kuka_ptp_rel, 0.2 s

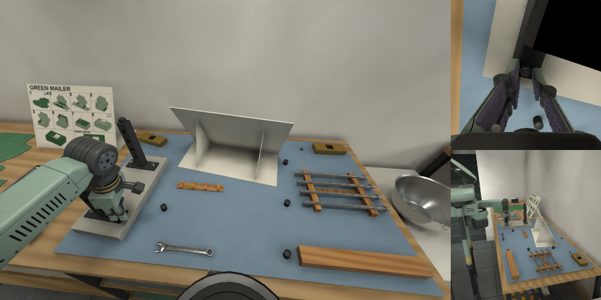R joints -110 98 82 124 89 93 67, 500 334 71, 2 18 -98, 99 15 5, 17. Torso joints 600. Base. Camera 240 3 558, 75 3 -66, 3 -100 0

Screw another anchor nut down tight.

PTP_REL {A1 0.22, A2 0.37, A3 0.37, A4 -0.06, A5 0.31, A6 -0.50, A7 -22.72}
